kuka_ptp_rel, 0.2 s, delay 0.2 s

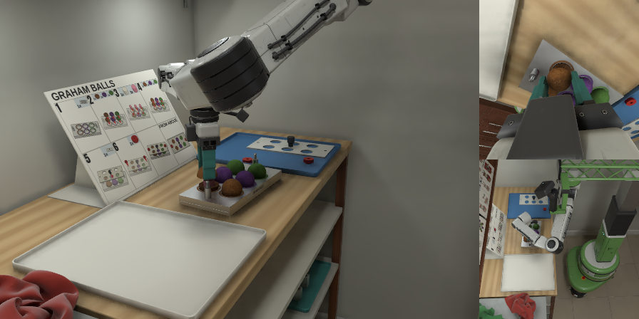R joints -78 68 112 121 -59 -85 -88, 624 59 75, 0 1 -100, 64 -77 0, 48. Torso joints 542. Base. Camera 128 958 448, 39 -86 -32, -91 -41 -1

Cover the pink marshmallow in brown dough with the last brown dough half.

PTP_REL {A1 -0.02, A2 -0.34, A3 0.34, A4 -0.40, A5 0.42, A6 0.28, A7 0.17}
GRIP(44.6)
